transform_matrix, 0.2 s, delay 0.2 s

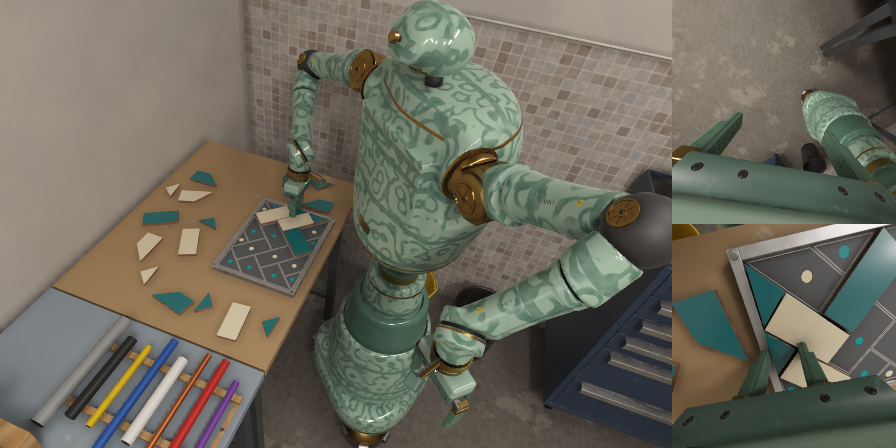R 225 -289 833, 8 9 -99, 68 72 12, 39. L 212 441 997, 0 0 -100, -1 -100 0, 110. Base. Camera 599 713 1808, -33 -64 -69, -92 39 8
right matrix: -0.729 0.680 0.080 0.225 0.685 0.724 0.086 -0.289 0.000 0.118 -0.993 0.833; gripper: 0.039
left matrix: 1.000 -0.006 0.002 0.212 -0.006 -1.000 -0.002 0.441 0.002 0.002 -1.000 0.997; gripper: 0.110
base: 0.000 0.000 0.000

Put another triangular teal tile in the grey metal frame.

right matrix: -0.728 0.680 0.081 0.222 0.685 0.723 0.086 -0.293 0.000 0.118 -0.993 0.852; gripper: 0.059
base: 0.000 0.000 0.001
